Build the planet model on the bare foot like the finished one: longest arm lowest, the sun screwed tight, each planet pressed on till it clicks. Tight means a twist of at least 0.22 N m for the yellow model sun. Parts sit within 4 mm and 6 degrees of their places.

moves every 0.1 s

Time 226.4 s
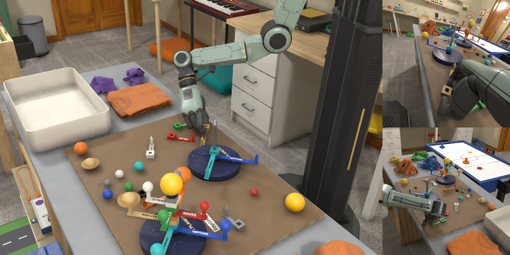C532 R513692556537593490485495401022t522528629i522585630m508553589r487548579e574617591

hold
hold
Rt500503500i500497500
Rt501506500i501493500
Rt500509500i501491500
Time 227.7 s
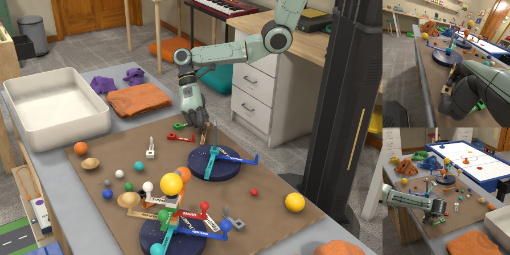C532 R513689556536593490485495401009t522536628i524576630m508553581r487548573e575618590

R500484500t500502499i500497499m500500496r500501497
R500487500m500500497r500501497
Rm500501497r500501497
hold
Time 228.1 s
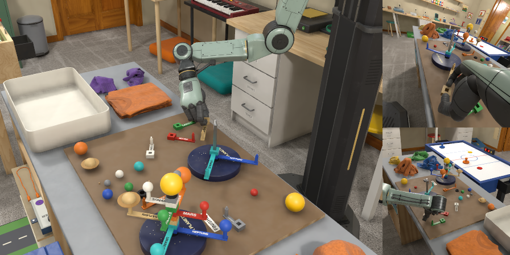C532 R513685556536593490485496401010t522536628i524577630m508554577r487550569e576618590

R500500500
Rm500500499r500502499
R501497498500503500500
R501492493500508500500
R502485487500514500500
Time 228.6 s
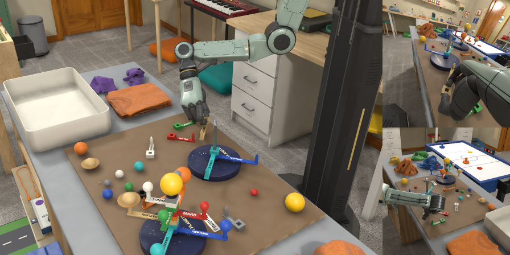C532 R513684556536593489481496402010t522536628i524577630m508554576r487552567e579619590

R502477480499520500500t500503499
R503472476499525500500t500504499i500496499
R504469474499528501500i501495498
R505469474500528501500t501506498i501494498
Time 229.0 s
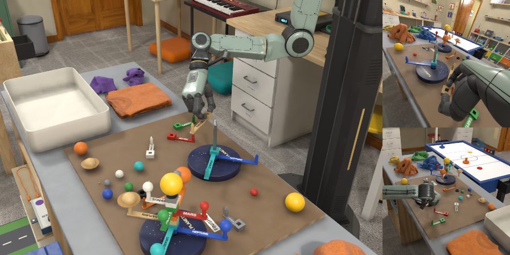C532 R514672544529593476446495416010t522536628i523576630m508554576r487552567e596621589

R504471474500527500500t501507497i501493497
R503473475499526500500t501508497i501492497
R503475477499524501500
R504477478499522501500t501510497i502491497
